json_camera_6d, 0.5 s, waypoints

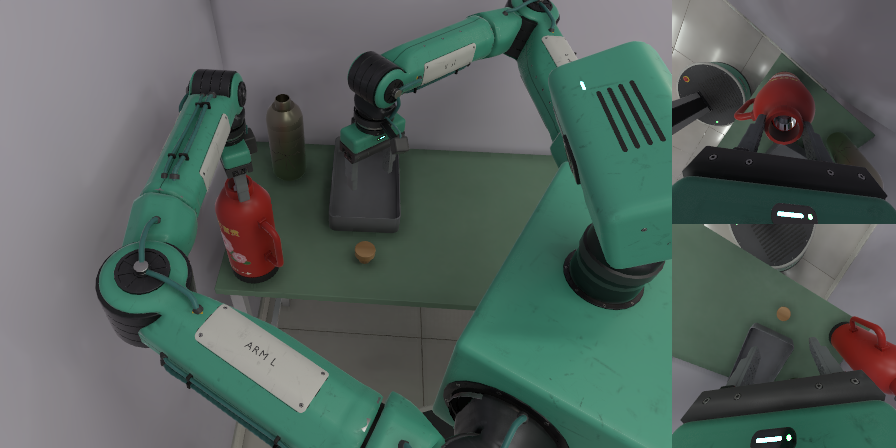R 65 -95 968, 0 65 76, -83 43 -36, 72. L -186 -76 974, 2 64 76, -40 -70 60, 53. Base. Camera 957, -1 -64 -77
{"right": {"position": [0.065, -0.095, 0.968], "rotation": [0.562, 0.631, -0.535, -0.827, 0.430, -0.362], "gripper": 0.072}, "left": {"position": [-0.186, -0.076, 0.974], "rotation": [-0.918, 0.313, -0.244, -0.397, -0.698, 0.596], "gripper": 0.053}, "base": [0.000, 0.000, 0.000]}

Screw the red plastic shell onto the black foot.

{"right": {"position": [0.065, -0.095, 0.969], "rotation": [0.562, 0.631, -0.535, -0.827, 0.431, -0.361], "gripper": 0.072}, "left": {"position": [-0.187, -0.076, 0.975], "rotation": [-0.807, -0.446, 0.387, 0.590, -0.623, 0.514], "gripper": 0.040}, "base": [0.000, 0.000, 0.000]}
